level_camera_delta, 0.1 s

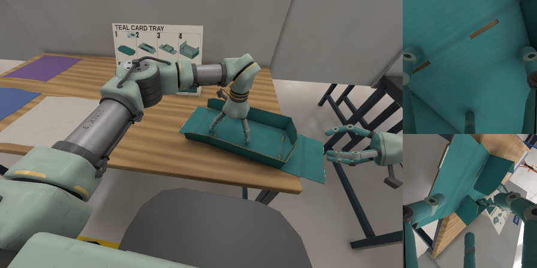R 405 403 297, -79 49 36, -45 -87 20, 79, tips 0 -48 147, 42 24 147, -41 24 147. L 119 460 434, 0 100 0, 43 0 90, 142, tips 0 82 147, 71 -41 146, -71 -41 147. Base. Head 10 48. Camera 1274, 0 75 66, 100 0 0

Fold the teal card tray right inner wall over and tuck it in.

R528525486509500520501t500500500i500500500m500500500 L499511500500500500491t500498501i493505504m507503503 B500500500
